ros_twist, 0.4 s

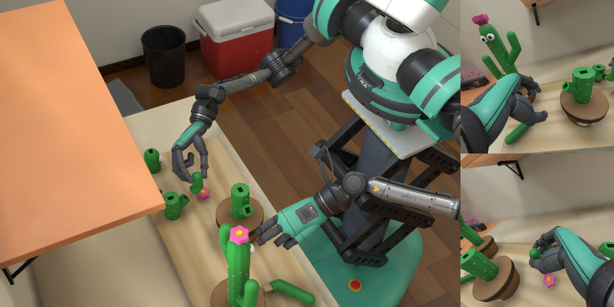R 577 -23 132, 5 83 -56, 100 -3 5, 20, tips 16 31 125, 21 67 127, 3 65 125, -9 40 66, -21 39 60. L 500 220 152, 31 -33 -89, -94 -23 -24, 44, tips 16 -17 125, 24 -76 125, 6 -77 125, -10 -40 66, -21 -39 59. Base. Camera 883 805 1152, -30 -61 -73, -90 43 0

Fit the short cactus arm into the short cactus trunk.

right_twist: {linear: {x: 0.020, y: 0.002, z: -0.018}, angular: {x: -0.03, y: -0.08, z: -0.04}}
right_gripper: {position: 0.005}
right_thumb: {thumb_x: 0.000, thumb_y: 0.000, thumb_z: 0.000}
right_index: {index_x: 0.000, index_y: 0.000, index_z: 0.000}
right_middle: {middle_x: 0.000, middle_y: 0.000, middle_z: 0.000}
right_ring: {ring_x: 0.000, ring_y: 0.000, ring_z: 0.000}
right_little: {little_x: 0.000, little_y: 0.000, little_z: 0.000}
left_twist: {linear: {x: 0.000, y: 0.000, z: 0.000}, angular: {x: 0.00, y: 0.00, z: 0.00}}
left_gripper: {position: 0.045}
left_thumb: {thumb_x: 0.000, thumb_y: 0.000, thumb_z: 0.000}
left_index: {index_x: 0.000, index_y: 0.000, index_z: 0.000}
left_middle: {middle_x: 0.000, middle_y: 0.000, middle_z: 0.000}
left_ring: {ring_x: 0.000, ring_y: 0.000, ring_z: 0.000}
left_little: {little_x: 0.000, little_y: 0.000, little_z: 0.000}
cmd_vel: {linear: {x: 0.000, y: 0.000}, angular: {z: 0.000}}
